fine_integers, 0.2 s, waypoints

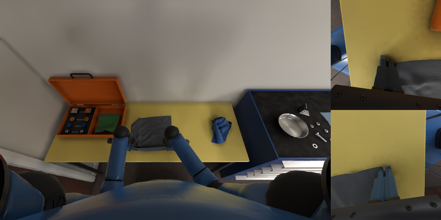R 374 -32 20, 0 0 -100, -100 -1 0, 3. L 373 221 20, 0 0 -100, 99 -11 0, 3. Base. Head 0 57. Camera 100 0 887, 54 0 -84, 0 -100 0
37355,-3246,1994,22252,-22135,9,294,37274,22072,2048,-23347,-20991,26,280,0,0,0,-3,10013

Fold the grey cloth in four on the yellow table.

37366,-3243,1668,22252,-22136,9,589,37286,22074,1721,-23343,-20988,31,519,8,-2,-1,-7,10012
